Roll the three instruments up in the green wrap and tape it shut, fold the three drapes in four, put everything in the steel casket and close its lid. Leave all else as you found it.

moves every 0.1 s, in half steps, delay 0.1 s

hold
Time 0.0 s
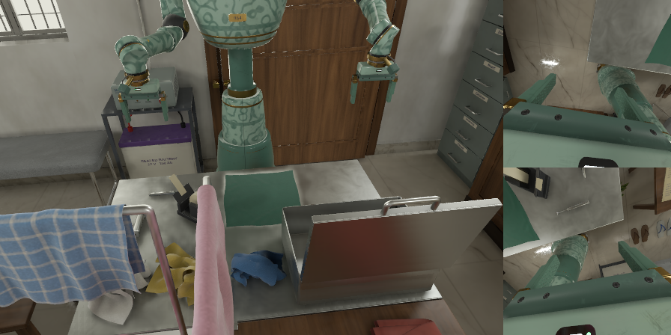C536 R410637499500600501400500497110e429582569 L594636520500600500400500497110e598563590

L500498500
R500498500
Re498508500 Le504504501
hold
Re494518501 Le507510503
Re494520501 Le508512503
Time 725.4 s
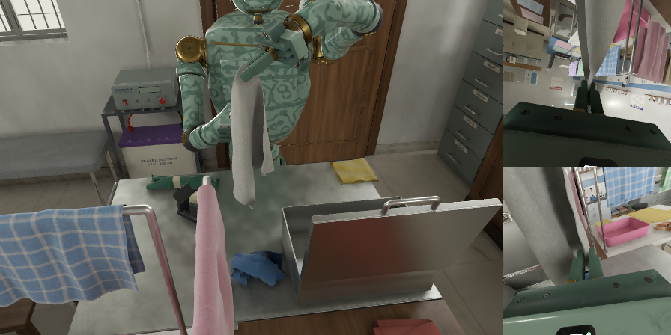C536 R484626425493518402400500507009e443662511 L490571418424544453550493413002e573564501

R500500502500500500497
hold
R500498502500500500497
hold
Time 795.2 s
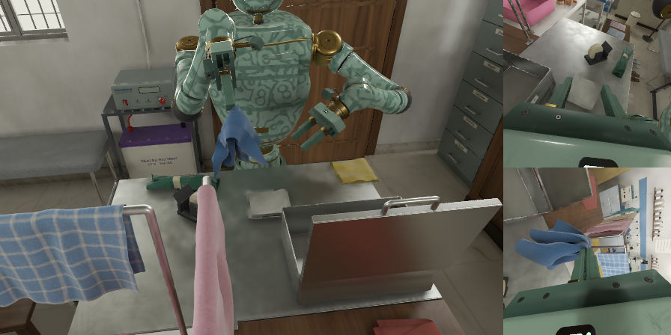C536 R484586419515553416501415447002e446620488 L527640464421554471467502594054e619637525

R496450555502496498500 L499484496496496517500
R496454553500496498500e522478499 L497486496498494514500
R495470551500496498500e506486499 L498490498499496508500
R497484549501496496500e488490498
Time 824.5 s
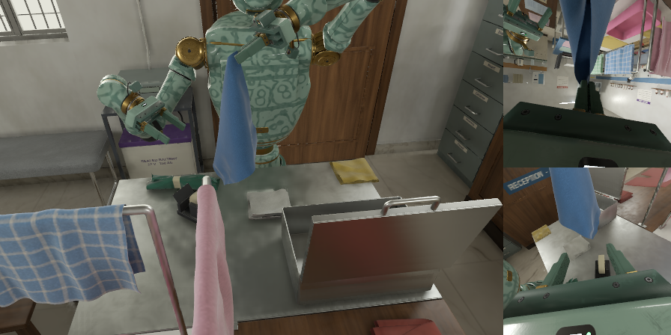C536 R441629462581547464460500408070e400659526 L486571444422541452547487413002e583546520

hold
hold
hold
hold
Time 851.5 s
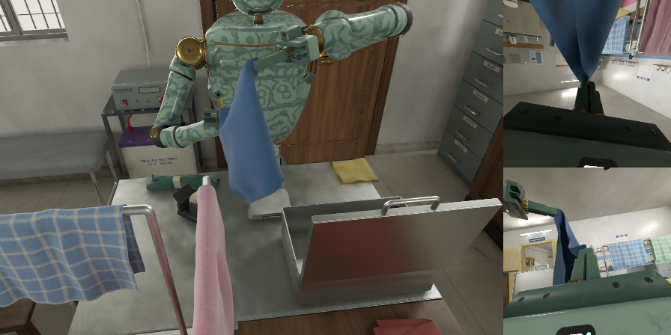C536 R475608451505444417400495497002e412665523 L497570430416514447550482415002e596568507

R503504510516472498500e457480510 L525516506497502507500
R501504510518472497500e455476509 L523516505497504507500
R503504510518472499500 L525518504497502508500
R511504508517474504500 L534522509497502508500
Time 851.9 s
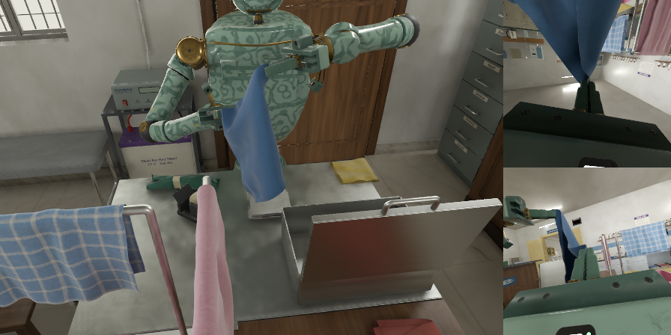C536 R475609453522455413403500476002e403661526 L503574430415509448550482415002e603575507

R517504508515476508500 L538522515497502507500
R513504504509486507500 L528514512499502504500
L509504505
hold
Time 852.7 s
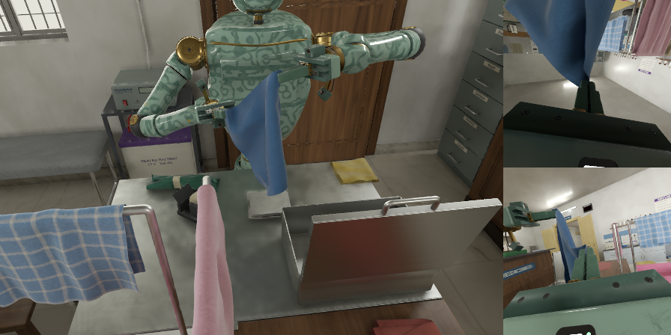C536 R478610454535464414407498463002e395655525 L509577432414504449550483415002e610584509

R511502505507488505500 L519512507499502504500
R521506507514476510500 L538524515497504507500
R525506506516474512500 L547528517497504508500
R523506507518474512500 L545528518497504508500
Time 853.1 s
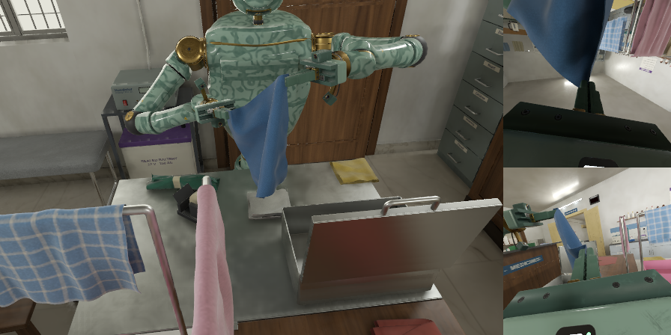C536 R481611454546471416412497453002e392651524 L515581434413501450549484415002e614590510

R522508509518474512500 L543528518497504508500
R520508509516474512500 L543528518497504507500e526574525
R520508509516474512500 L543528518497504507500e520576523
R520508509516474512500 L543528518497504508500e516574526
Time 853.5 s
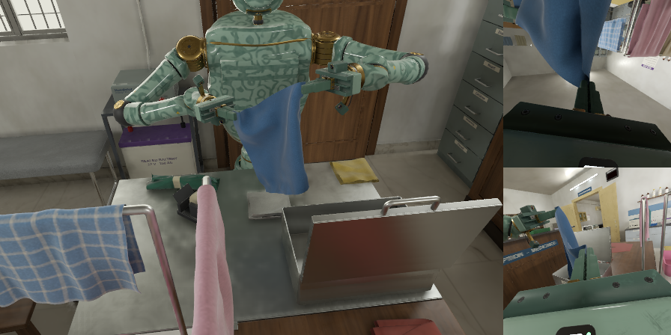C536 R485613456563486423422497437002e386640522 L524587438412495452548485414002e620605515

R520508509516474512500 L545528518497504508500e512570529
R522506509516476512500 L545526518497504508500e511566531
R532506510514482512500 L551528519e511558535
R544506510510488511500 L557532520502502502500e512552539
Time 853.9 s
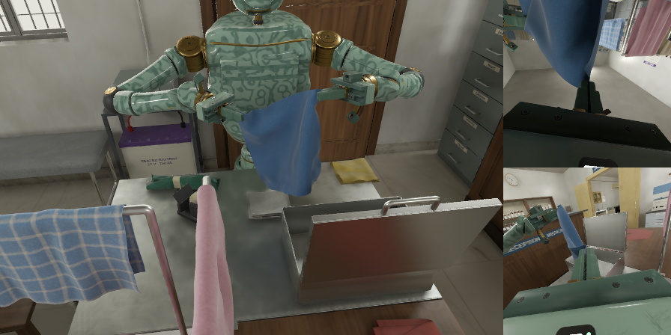C536 R490614458576500435435500424002e382627519 L535593442412489454547486413002e624620522

R550504511508490511500 L561532519504504499500e510546541
R550504511508490511500 L561530519e508542539
R550506511508490511500 L561530519502504500500e506540540
R550506511508492511500 L561532519504504499500e503538536
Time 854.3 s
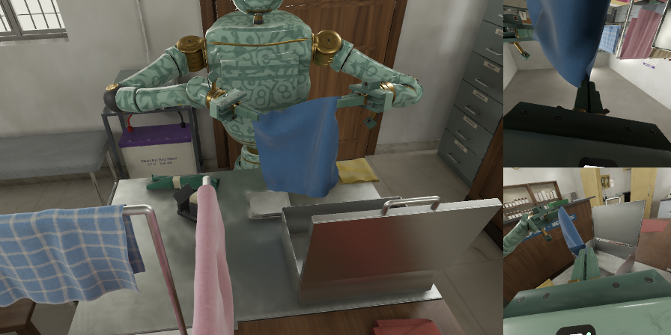C536 R501616460581510441441500419002e387621510 L548600446411491455546487412002e626630531

R550504509508492511500 L561532519e501538534
R550504511508490511500 L562532521502502500500e497538533
R548504511508490511500 L561530519504504499500e494536529
R550506511506490511500 L562530521e492532525
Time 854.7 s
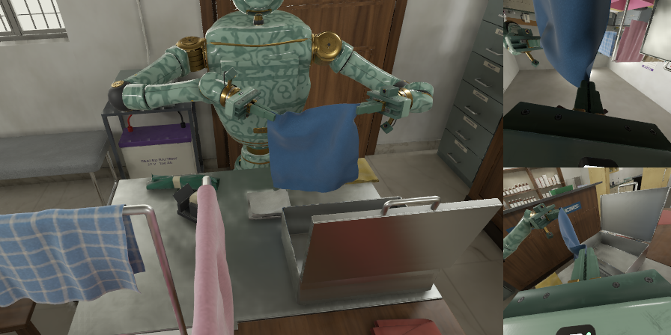C536 R512617462583520448447500415002e394616502 L562608450410492456545488411002e627638539

R556510512505494509500 L564532525505500495500e499524533
R563510515505496507500 L567530529509496491500e505512538
R565510517503496506500 L569530530508494487500e512502541
R565510515503498506500 L569530532508494487500e512500539
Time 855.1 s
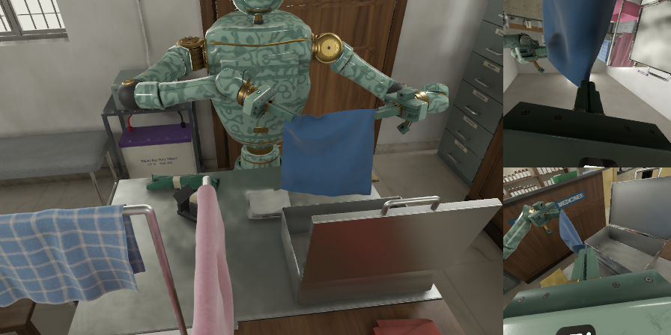C536 R523619464584526452451500413002e405612495 L575614455411497455545490411002e627643547

R563512515503498506500 L571530532510496486500e514494538
R559510516503496504500 L567528533510496488500
R539506521503498504500 L543518534508494489500
R516502526 L520508538506492489500
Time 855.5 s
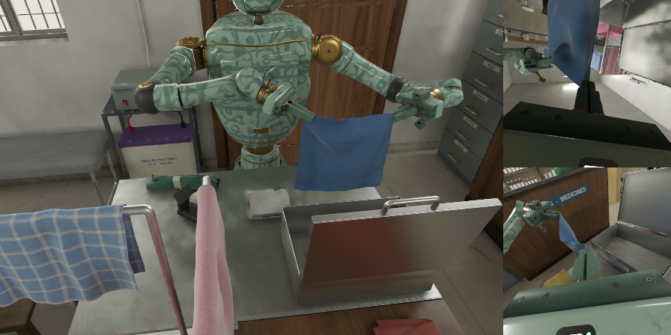C536 R538622467584531455453500412002e419612489 L592621463414510451549491413002e630641556

R504498530500500502500 L508502539507490491500
R504500528e512494498 L508502539507490491500
R508500527500500502500 L509504537507492491500
R508500529 L509504537507492491500
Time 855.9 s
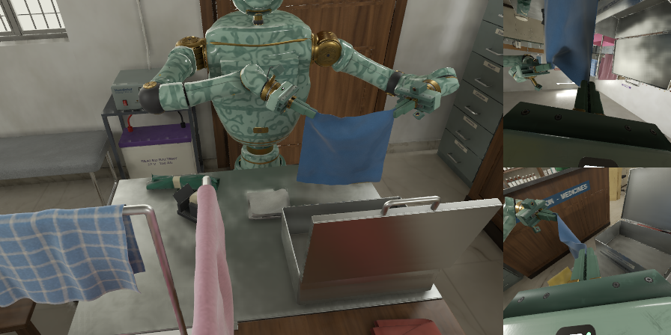C536 R540622473583532455452500412002e423612488 L594622471419519445554491417002e632640566

R506500529500500502500 L510502539507492491500
R506500525502500502500 L507502537507492491500
R504500516 L505500521
L501500508
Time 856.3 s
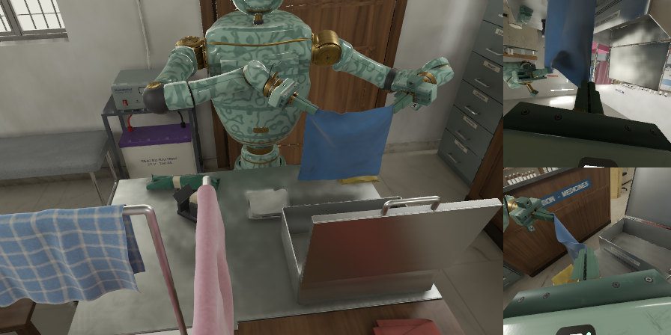C536 R542622479583534456453500412002e426612488 L596623479424527441559491420002e631640575

hold
hold
R498498502
hold
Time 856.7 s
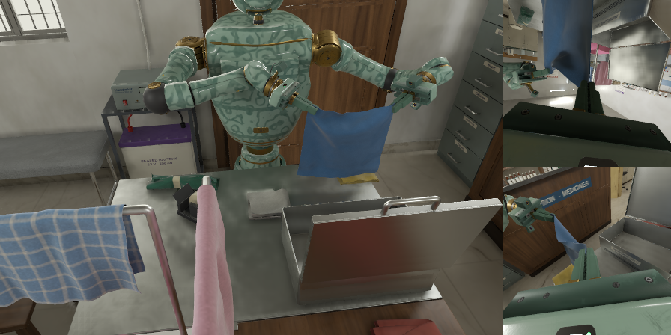C536 R542622479583534456453500412002e426612488 L597623480424527441559492420002e631640576

L498498500
hold
hold
hold
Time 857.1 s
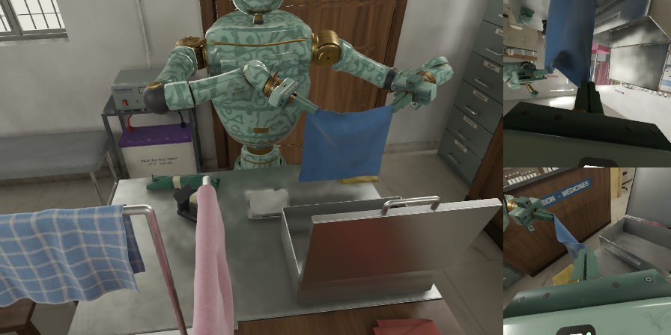C536 R542622479583534456453500412002e426612488 L596623479424527441559492420002e631640576

hold
hold
hold
hold
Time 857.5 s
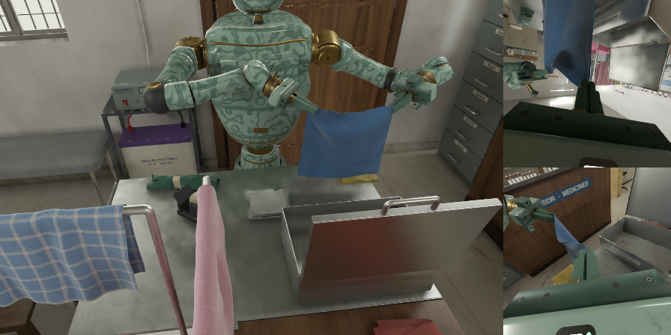C536 R542622479583534456453500412002e426612488 L596623479424527441559492420002e631640576

hold
hold
hold
hold
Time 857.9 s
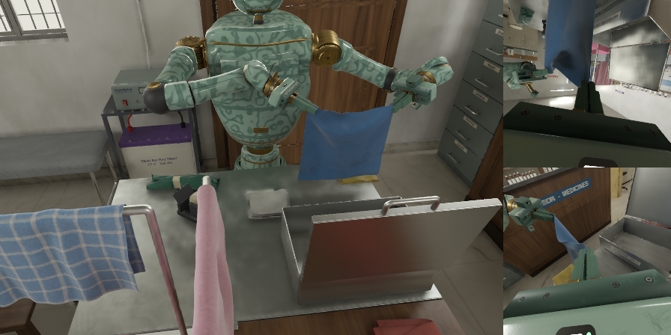C536 R542622479583534456453500412002e426612488 L596623479424527441559492420002e631640576

hold
hold
hold
hold
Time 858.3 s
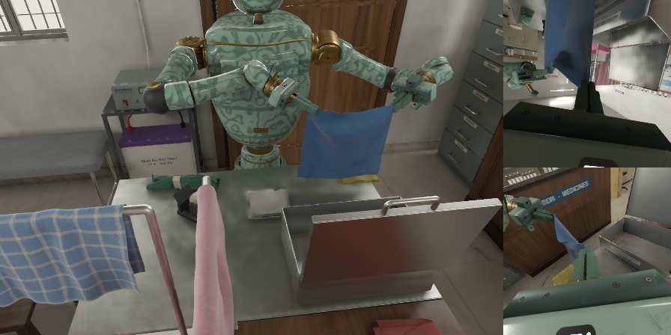C536 R542622479583534456453500412002e426612488 L596623479424527441559492420002e631640576

hold
hold
hold
hold
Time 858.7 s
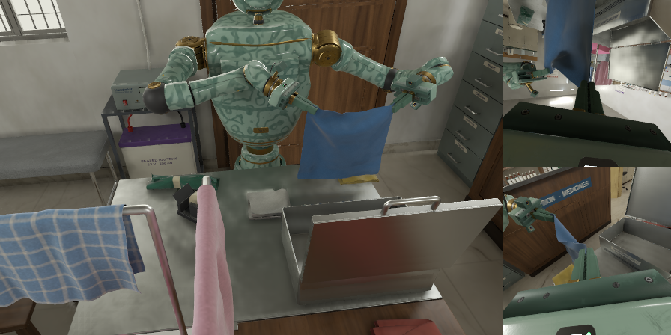C536 R542622479583534456453500412002e426612488 L596623479424527441559492420002e631640576

hold
hold
R498500500
R494500501500498502500 L504498501500502500500
R492500501501496504500 L508498501
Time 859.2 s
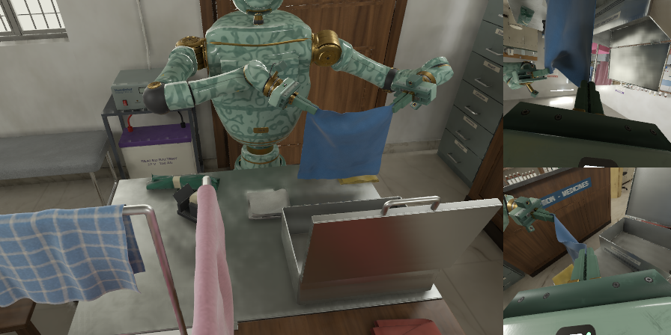C536 R541622479583534456453500412002e426612488 L596623479424527441559492420002e631640576

R490498499500494502500 L508498501500502500500
R490498499500494502500 L507498503500502498500
R490500499500496502500 L507498503502502498500
R492500501502496502500 L508498501502502500500
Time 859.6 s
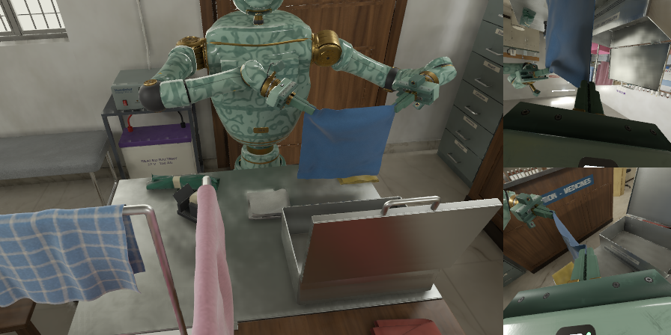C536 R539622478584536459456500410002e423610488 L598622480423527443557491418002e631639575

R492498499502496502500 L508498501500502500500
R492498499500496502500 L506498501
R502500502500500500500 L498498500
hold
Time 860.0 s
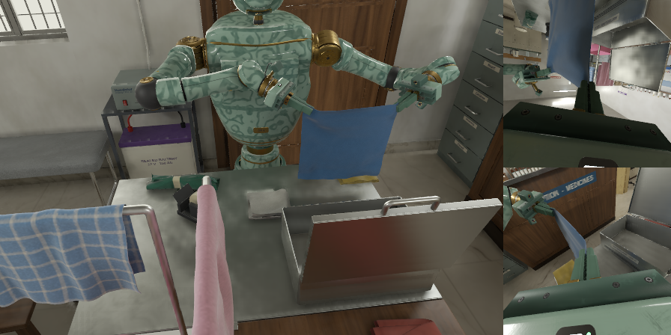C536 R538622478585537461458500409002e421608489 L599622480422528444556492418002e632638575

hold
L500500502
hold
hold
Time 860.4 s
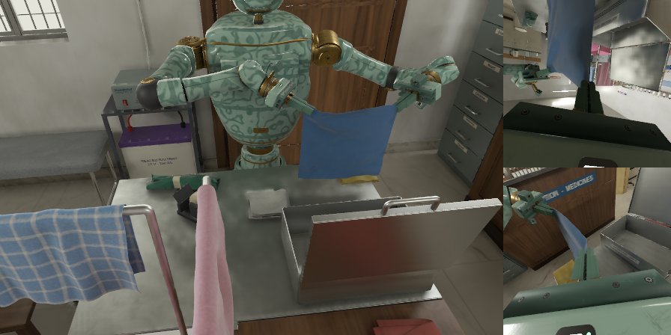C536 R539622478584537461458500409002e422609488 L599622480422528444556491418002e632638575

hold
hold
hold
R501510494503502506500 L499508494
R502520484506504511500 L500518484
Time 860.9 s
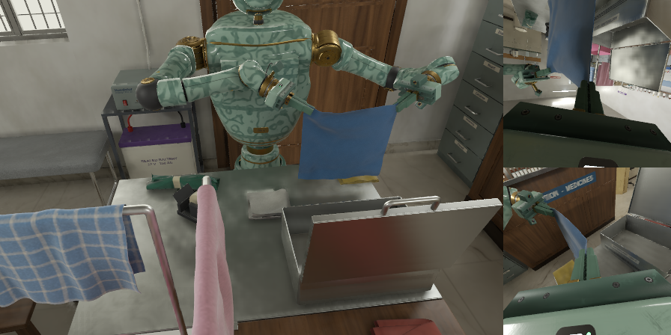C536 R539623478584537461458500409002e422609488 L599623480422528444556491418002e632638575

R502530469506504513500 L502530469
R500540458504504514500 L502538457502502500500
R501542451504504512500 L503542451502502498500
R501544449506504511500 L503546449
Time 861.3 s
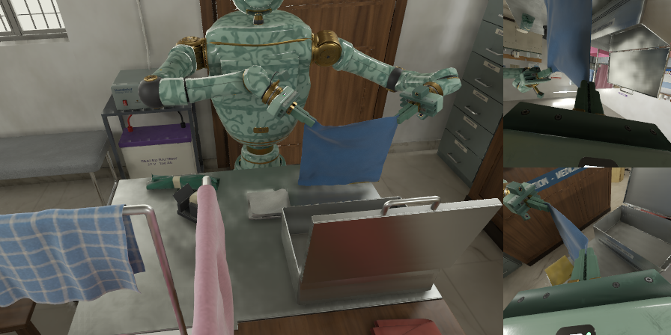C536 R539630471579547460455499411002e424607488 L599630472421528446554492416002e633637571

R500556443508506513500 L504558443497502494500e495510450
R499572436508510515500 L505570437492506489500e485522436
R498580432508510515500 L504578433490512487500e475530423
R498578432508508515500 L504580433488516486500
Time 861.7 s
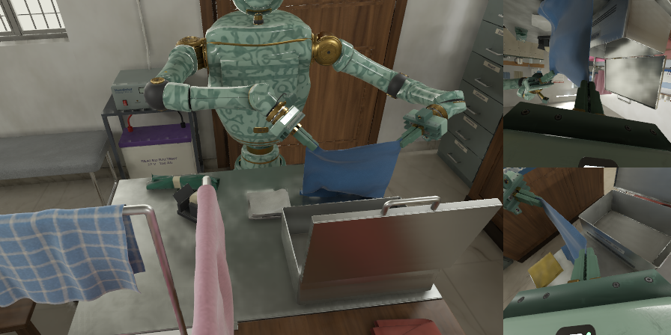C536 R540644457572556459450500413002e428608487 L600643459420530448550487414002e632639560

R499576436505504518500 L504578433486518484500
R498568442501500518500 L504568441486518484500
R497542464498500512500 L501540465490510489500
L499512490
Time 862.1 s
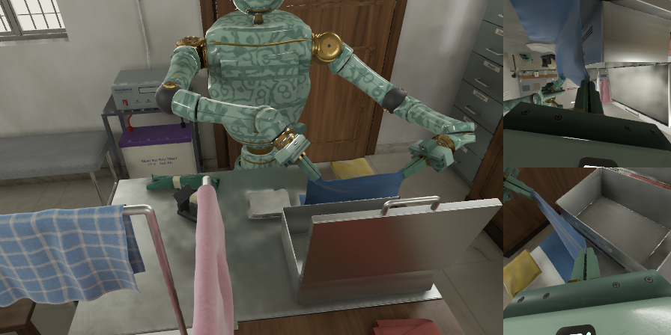C536 R540658445565565460449498414002e435611486 L600658447416533456537475410002e623644539

L500498502
hold
hold
hold
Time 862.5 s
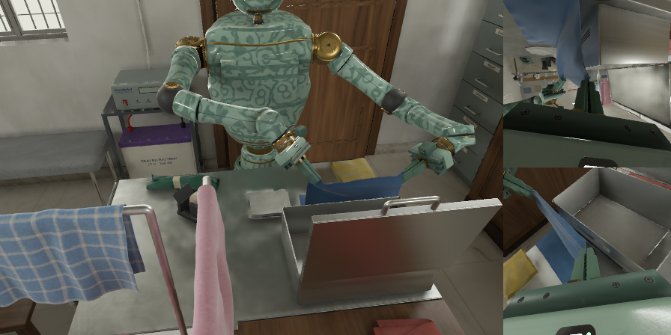C536 R540660444564565459449496414002e437612486 L600660445417534456536473411002e622645537

hold
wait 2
R496500501
hold
R496502501 L502500502
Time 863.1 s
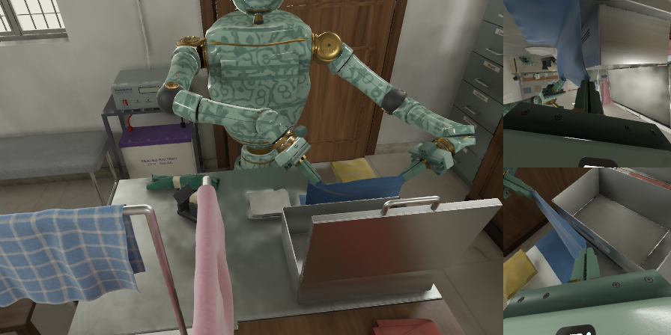C536 R540660444564565459449496414002e437612486 L600660445417534456536473411002e622645537

R497510494500498502500 L501510496498500498500
R496522488499498504500 L500520488
R496528484499498504500 L502524484498498498500
R496528486499496504500 L502524486
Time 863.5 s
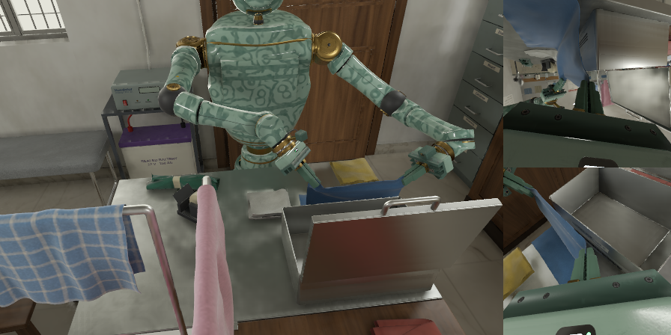C536 R540663442563566460450495414002e437613486 L600663443417534456535472411002e621645536

R497524490497494507500e512500498 L503524490497500496500
R497522494493492507500e508498499 L503522495495502497500
R497522496493490507500 L502522498495502497500
R496522499493490509500 L502520498495502497500
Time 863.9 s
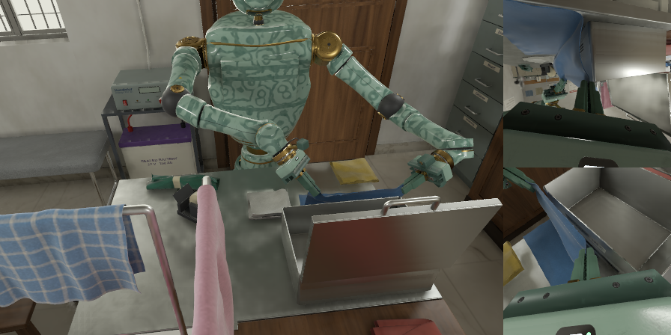C536 R540669440563567461455490411002e439614486 L600669441417534456534469411002e618647532

R497516505491486509500 L501514504493508495500
R496510513489480510500 L502508514489514492500
R496506517487478510500 L503504518486514490500
R497504519487480510500 L501502518486514490500
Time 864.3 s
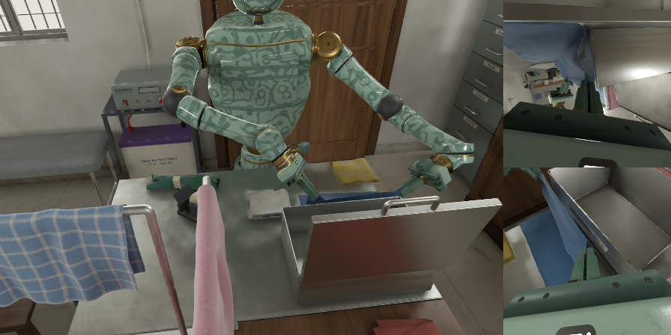C536 R539672441563568464467482407002e440615486 L600672443415535460526462411002e616647530

R497504519487480508500 L501504518486516490500
R496504517487478508500 L501504518486516490500
R496504517487478510500 L501504518486516490500
R497506519487478510500 L503504518486516490500
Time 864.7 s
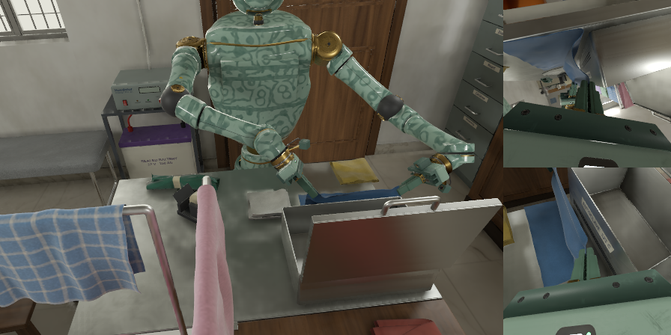C536 R539673444565569467481472406002e439614486 L599673446414537466514453413002e616647530

R497508521485476510500 L501506518484516490500
R497510521485474508500 L499508520484516490500
R497510521485474508500 L499510520482518490500
R497510521485474508500 L501510520482518490500
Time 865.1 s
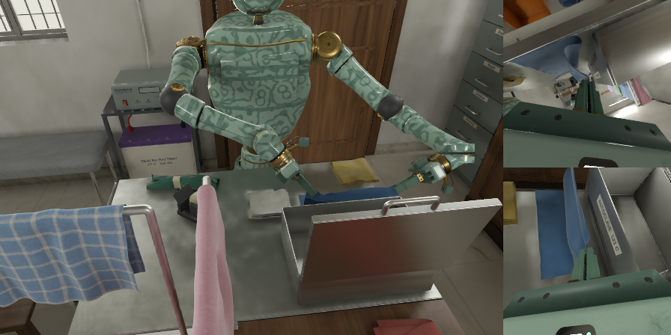C536 R539675448566570471500462408002e438613486 L599675449413540472500443418002e616647530

R499512520487474508500 L501510520482518490500
R499512520487474510500 L501510522482518490500
R497512521485474510500e504492499 L499512522483518492500
R497512521485474508500e502494500 L499512520485518492500
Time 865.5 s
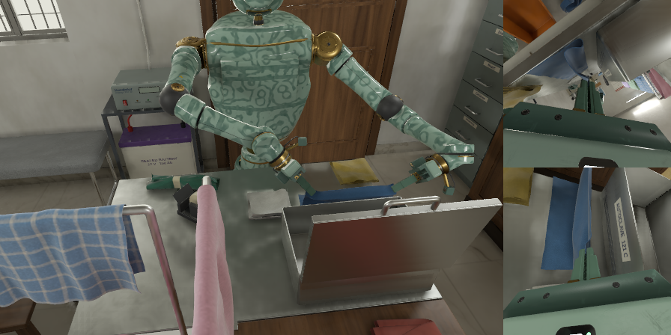C536 R539678453566571477523452415002e438613486 L599678454412543479484431429002e616647531

R499512520485472506500 L499512518483518492500
R499514520485470506500 L499514518481520495500
R497514521485472506500 L499514520481520495500
R497514519485472506500 L499514520481518495500
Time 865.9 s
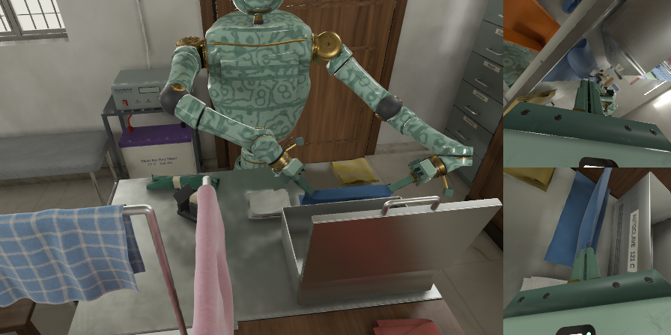C536 R539681457567572483542444429002e439613486 L599681458411544485471424442002e616648531

R499514520483472507500 L499514520481518495500
R499514520483472507500 L501514520483520494500
R499514520485470506500 L501514520483520494500
R499514520484470504500 L499514520481520495500
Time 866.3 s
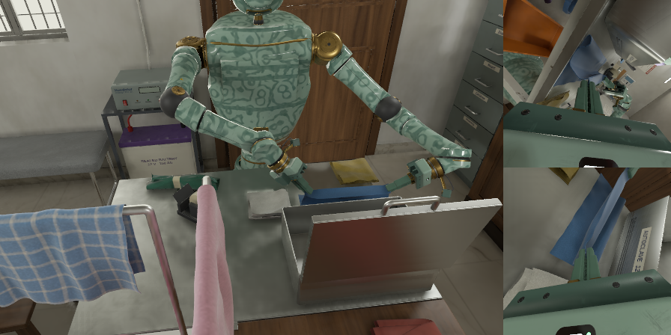C536 R538684460567574488557439444002e438615487 L599684462412546491462418456002e615649531

R497516521482472505500 L499516520481520497500
R497518523484472504500 L499518522481520497500
R499518522484472502500 L499518522479518497500
R499518522484474502500 L499518522480518499500
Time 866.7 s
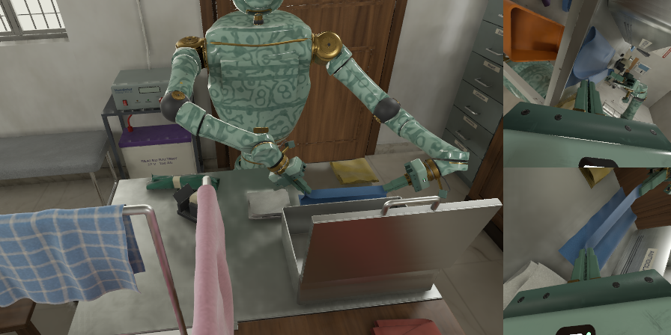C536 R538688465566575493569436466002e438619487 L599688466412547497455415474002e614650531

R497518523484474502500 L497518523480518499500
R497516521484474502500 L499516520481518497500
R498510512490484501500 L500508512490512497500
R499502504 L501502506
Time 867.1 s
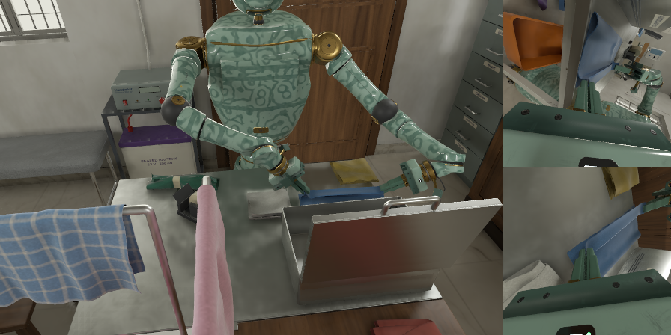C536 R538692470566575498575434490002e437623488 L598692471413549502451413495002e614652533

L500500502
hold
R498496500e504490497 L500496500
R499486496506510499500 L501486496508492501500e500500502
R501474492512520498500 L501474492516484502500
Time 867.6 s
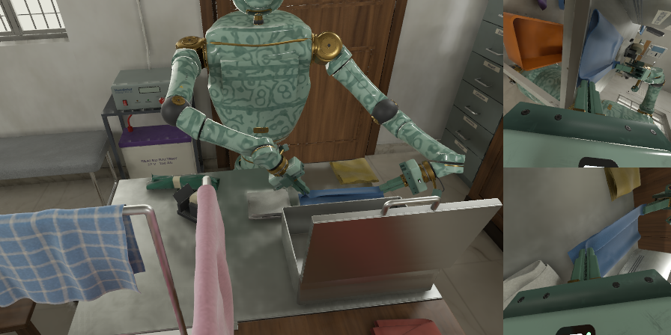C536 R538692470566575498575434491002e437622488 L598692471413549502451413496002e614652533

R501470490516524498500 L499470492519482503500
R501468490516524496500 L501468490519482503500
R501468490514524496500 L501468490521482503500
R501468490514524496500 L499468490521482503500
